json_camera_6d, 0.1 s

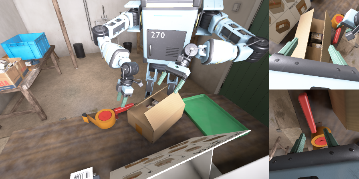R -81 72 730, -28 85 44, 44 52 -73, 56. L 169 -15 649, -52 85 4, -66 -43 62, 93. Base. Camera 586, -2 -80 -59
{"right": {"position": [-0.081, 0.072, 0.730], "rotation": [0.855, 0.007, 0.518, 0.439, 0.523, -0.730], "gripper": 0.056}, "left": {"position": [0.169, -0.015, 0.649], "rotation": [-0.542, -0.298, -0.786, -0.657, -0.433, 0.617], "gripper": 0.093}, "base": [0.000, 0.000, 0.000]}

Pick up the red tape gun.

{"right": {"position": [-0.087, 0.086, 0.740], "rotation": [0.851, 0.003, 0.524, 0.447, 0.521, -0.727], "gripper": 0.056}, "left": {"position": [0.169, -0.015, 0.649], "rotation": [-0.542, -0.298, -0.786, -0.657, -0.433, 0.617], "gripper": 0.093}, "base": [0.000, 0.000, 0.000]}
